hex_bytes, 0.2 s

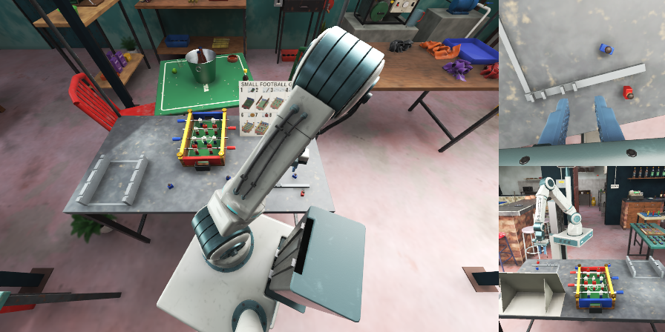R 175 667 438, 0 100 0, 98 0 -18, 29. Base. Head -67 56. Camera 811, 0 83 56, 100 0 0

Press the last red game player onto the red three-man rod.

6DDA549BC80280D842BBD800800800800800
